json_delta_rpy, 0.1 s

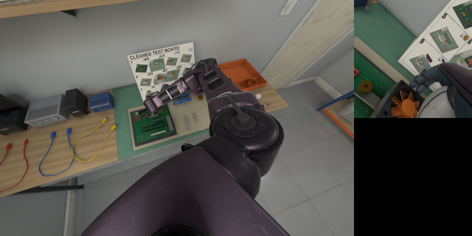R 493 -190 87, 0 2 -100, 91 -41 -1, 66, tips 13 0 104, 20 78 106, 5 79 105, -9 34 55, -18 33 48. Base. Head -42 62. Camera 99 -46 703, 35 -32 -88, -67 -74 0

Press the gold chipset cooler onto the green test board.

{"arm": {"position": {"x": 0.7, "y": 0.4, "z": 5.9}}}
